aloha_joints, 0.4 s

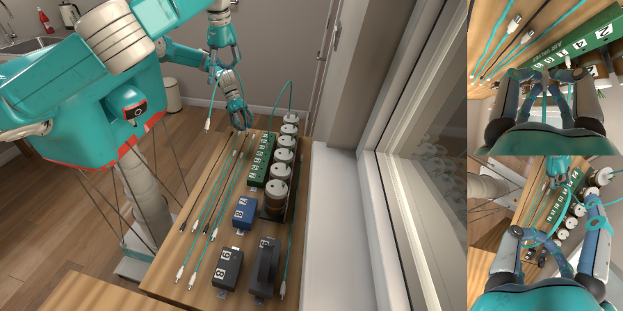R joints 119 15 -71 66 114 -91 95, 398 116 415, 3 14 -99, 96 -28 -1, 0, tips 0 -7 112, 75 0 122, 0 7 113, -80 0 120. L joints 22 63 -35 128 51 -60 -30, 425 240 122, 48 -37 -79, 8 92 -38, 20, tips 0 19 120, 15 0 118, 0 -15 119, -16 0 119. Torso joints 472. Base. Camera 628 -539 672, -24 72 -66, 96 29 -4
[0.391, 1.093, -0.610, 2.235, 0.884, -1.053, -0.526, 0.16, 0.000, 0.019, 0.120, 0.015, 0.000, 0.118, 0.000, -0.015, 0.119, -0.016, 0.000, 0.119, 2.070, 0.253, -1.240, 1.148, 1.986, -1.581, 1.666, 0.00, 0.000, -0.007, 0.112, 0.075, 0.000, 0.122, 0.000, 0.007, 0.113, -0.080, 0.000, 0.120, 0.472, 0.000, 0.000, 0.000]

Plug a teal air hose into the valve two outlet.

[0.406, 1.075, -0.620, 2.221, 0.876, -1.061, -0.526, 0.32, 0.000, 0.027, 0.123, 0.027, 0.000, 0.123, 0.000, -0.027, 0.123, -0.027, 0.000, 0.123, 2.070, 0.253, -1.239, 1.149, 1.986, -1.581, 1.666, 0.00, 0.000, 0.001, 0.106, 0.075, 0.000, 0.122, 0.000, -0.006, 0.102, -0.084, 0.000, 0.117, 0.472, 0.000, 0.000, 0.000]
